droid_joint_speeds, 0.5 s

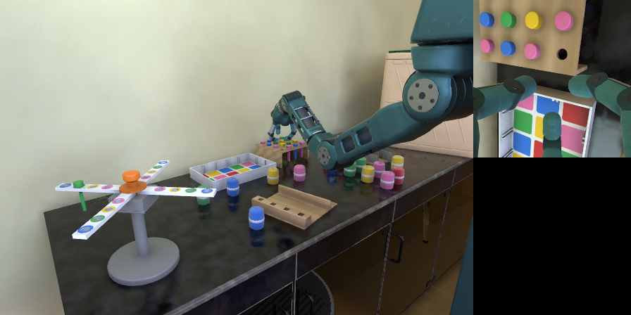R joints 2 49 77 -18 -58 -165, 759 -70 148, 47 -15 -87, -83 26 -49, 36, tips 0 -26 153, 23 13 153, -23 13 153. Torso joints 457. Base. Camera -291 598 475, 87 -39 -32, -42 -91 -4

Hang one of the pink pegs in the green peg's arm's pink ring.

[0.16, 0.15, -0.42, -0.01, 0.24, 0.06, 0.76, 0.000, 0.000, 0.000, 0.000, 0.000, 0.000, 0.000, 0.000, 0.000, 0.000, 0.000, 0.000, 0.000]
